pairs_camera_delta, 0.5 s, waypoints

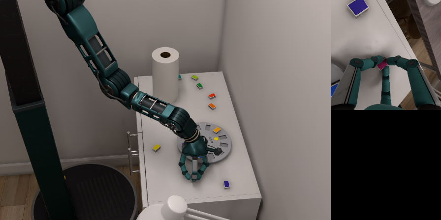R 102 244 1537, -1 96 28, -88 12 -47, 15, tips 0 -18 152, 9 5 149, -16 9 152. Base. Camera 1255, 0 -73 -69

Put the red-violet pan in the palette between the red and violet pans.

position x=+0 y=-22 z=-16 rotation rx=+0.7 ry=-2.5 rz=-3.1 grip=-14 thumb thumb_x=+0 thumb_y=+6 thumb_z=-2 index index_x=+0 index_y=-1 index_z=+0 middle middle_x=+7 middle_y=-4 middle_z=-3 | base forward=+0 left=+0 turn_left=+0.0
